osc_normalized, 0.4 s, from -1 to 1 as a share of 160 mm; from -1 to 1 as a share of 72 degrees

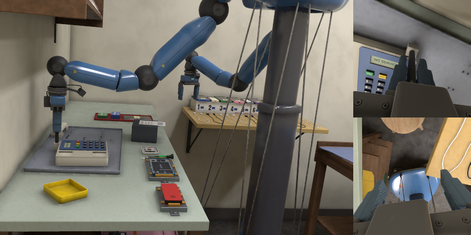R 567 -65 136, 0 0 -100, 0 -100 0, 94. L 267 744 92, 0 0 -100, 97 -24 0, 20. Base. Camera -1040 1138 441, 80 -57 -21, -56 -82 8

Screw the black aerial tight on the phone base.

[0.000, 0.000, 0.000, 0.000, 0.000, 0.000, -1.00, -0.001, 0.002, 0.002, 0.000, 0.001, 0.650, 0.56, 0.000, 0.000, 0.000]
